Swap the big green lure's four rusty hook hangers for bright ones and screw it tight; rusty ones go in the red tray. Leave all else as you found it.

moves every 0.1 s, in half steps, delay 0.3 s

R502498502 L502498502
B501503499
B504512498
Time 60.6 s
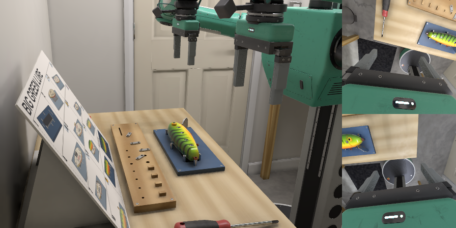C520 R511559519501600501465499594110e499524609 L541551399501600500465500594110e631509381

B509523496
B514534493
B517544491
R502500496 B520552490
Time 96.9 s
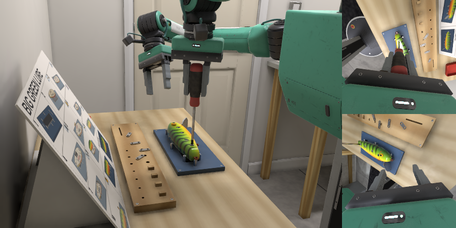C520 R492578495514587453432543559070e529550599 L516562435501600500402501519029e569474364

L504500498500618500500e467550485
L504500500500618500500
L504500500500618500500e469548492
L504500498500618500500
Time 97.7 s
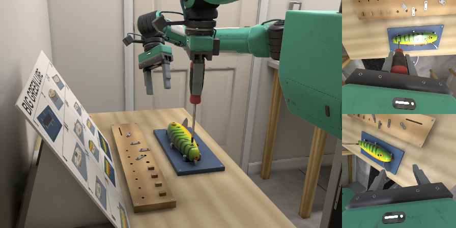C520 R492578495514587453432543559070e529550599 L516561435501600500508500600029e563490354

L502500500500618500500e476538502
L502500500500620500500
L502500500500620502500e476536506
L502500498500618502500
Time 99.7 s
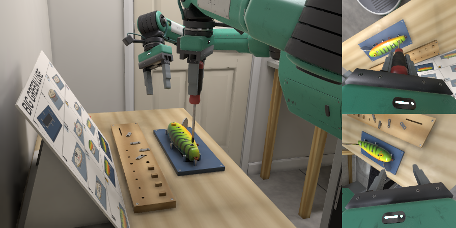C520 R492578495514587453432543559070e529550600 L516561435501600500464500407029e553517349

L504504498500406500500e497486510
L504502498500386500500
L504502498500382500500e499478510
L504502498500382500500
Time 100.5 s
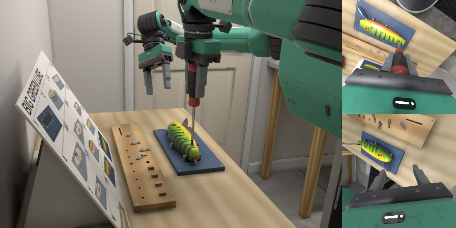C520 R492578495514587453432543559070e529550599 L515563435501600500561500421029e555511349

L504502500500382500500e499472518
L504502500500382500500
L504502500500382500500e500470520
L504502498500382500500
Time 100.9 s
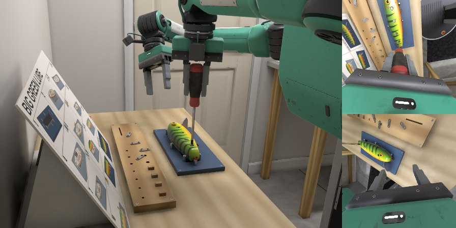C520 R492578495514587453432543559070e529550599 L516563435501600500600499499029e557505350

L504502498500382500500e502468522
L504502498500380500500
L504502500500382500500e500466528
L504502500500382500500
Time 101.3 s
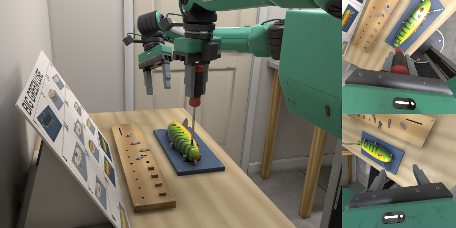C520 R492578495514587453432543559070e529550599 L516563435501600500564500577029e559497351

L502502500500382500500e503464532
L502502498500380500500
L502502498500382500500e503464538
L504502498498382500500
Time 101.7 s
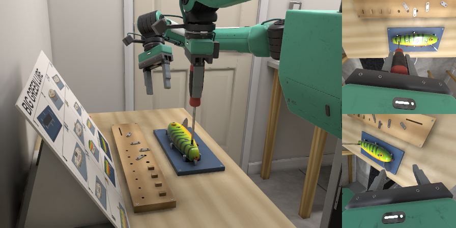C520 R492578495514587453432543559070e529550599 L516563435501600500481500598029e562489354

L504502498498390500500e501464542
L504494500498430500500
L504488500498484500500
L504488498500546500500
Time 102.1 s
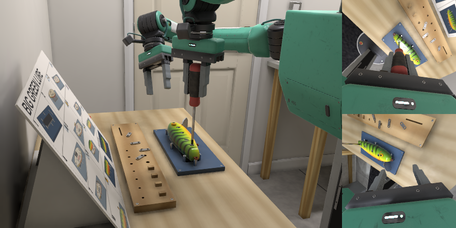C520 R492578495514587453432543559070e529550599 L516563435501600500411501546029e566480359

L504494498500594500500e471540486
L504500496500614500500
L504500498500618500500e469550487
L504500498500618500500
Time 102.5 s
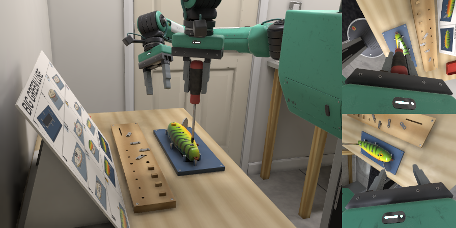C520 R492578495514587453432543559070e529550599 L516561435501600499403501524029e568478361

L504498498500618500500e471546492
L504500498500618500500
L504500498500620500500e472542498
L502500496500620500500
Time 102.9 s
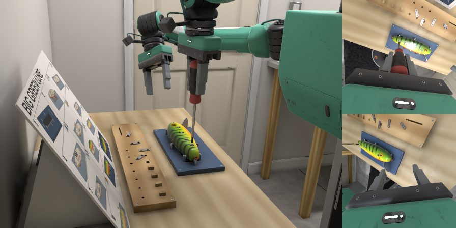C520 R492578495514587453432543559070e529550599 L516561435501600499464501593029e564487355

L502500496500618500500e474540502
L502500498500618500500
L502500498500618500500e476538504
L502500498500618500500
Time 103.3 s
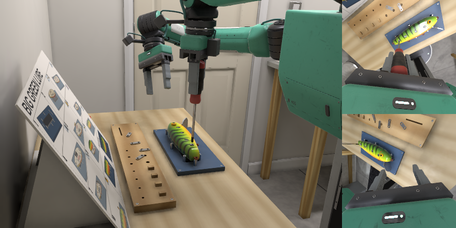C520 R492578495514587453432543559070e529550599 L516561435501600500540500592029e560496351

L502500500500618500500e477536508
L502500500500618500500
L502500500500618502500e479534508
L502500500500618502500
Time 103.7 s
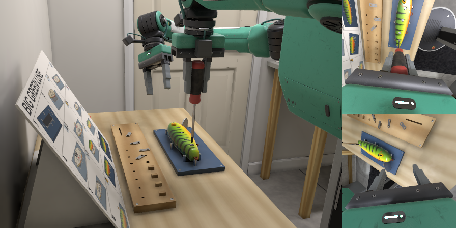C520 R492578495514587453432543559070e529550600 L516561435501600500599499516029e557503350

L502500498500620500500e481530510
L502500500500620500500
L502500500500618500500e481532512
L504500502500618500500e483528511
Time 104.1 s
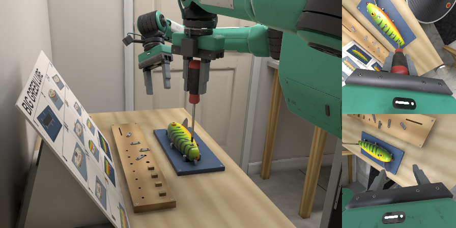C520 R492578495514587453432543559070e529550600 L515561435501600500575499434029e555510349

L504498500500610500500
L502500500500570500500
L502500500
hold
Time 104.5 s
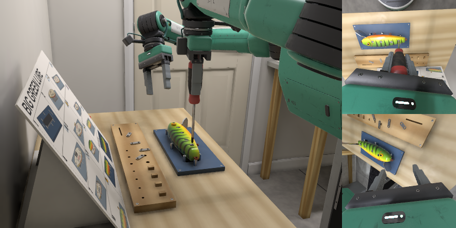C520 R492578495514587453432543559070e529550600 L515561435501600500495500400029e553516349

hold
L504504498
L504508498
L502510498502502500500
